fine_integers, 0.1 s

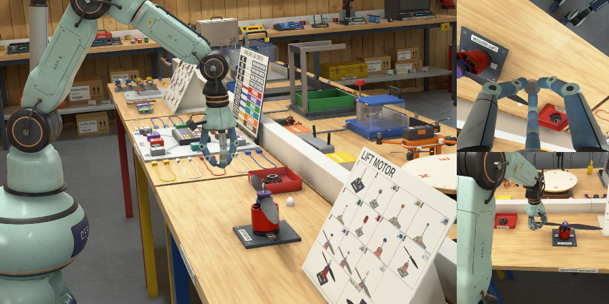R 466 -13 163, -1 1 -100, -23 97 1, 22, tips 0 -19 146, 16 9 147, -17 10 146. Base. Camera 602 -1868 662, -6 97 -25, 100 5 -6
46649,-1302,16323,3697,-31131,-119,2161,0,-1900,14605,1562,890,14650,-1691,960,14646,0,0,0

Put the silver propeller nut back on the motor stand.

49907,-5196,17154,4581,-31039,-11,686,0,-1120,14295,484,350,14150,-554,391,14104,-2,1,0
